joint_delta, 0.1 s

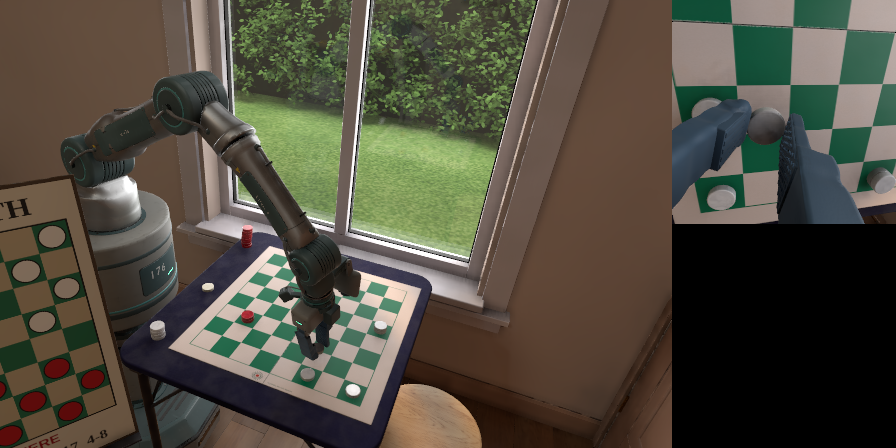R joints 16 54 80 14 47 -6, 668 -142 760, 5 18 -98, 34 92 18, 28. Torso joints 104. Base. Camera 856 -852 1484, -21 84 -50, 96 28 7

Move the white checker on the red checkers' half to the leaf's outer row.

R469551392471545558491 B500500500
